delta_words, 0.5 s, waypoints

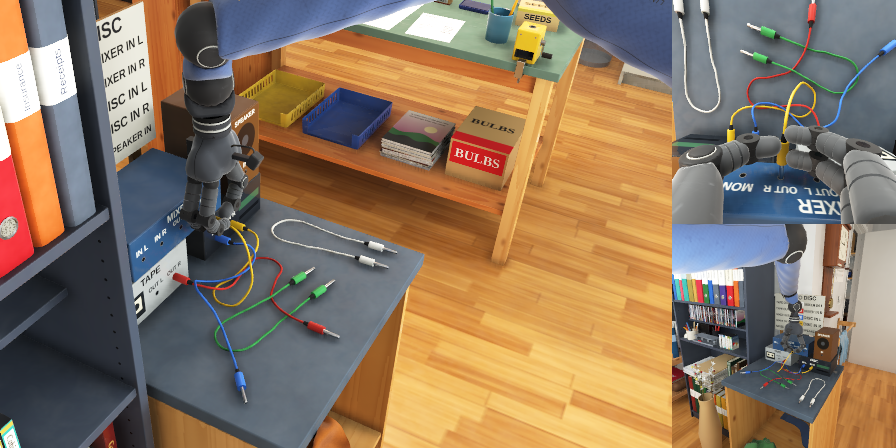R -151 751 1000, 4 100 -2, -43 0 -90, 4, tips 0 -15 159, 15 10 161, -15 13 160. Base. Camera 873, 4 60 80, 100 -7 0

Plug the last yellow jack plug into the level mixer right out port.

R left 12 away 6 tipaway 0 close 4t500515491i500488493m500488494 B500500500
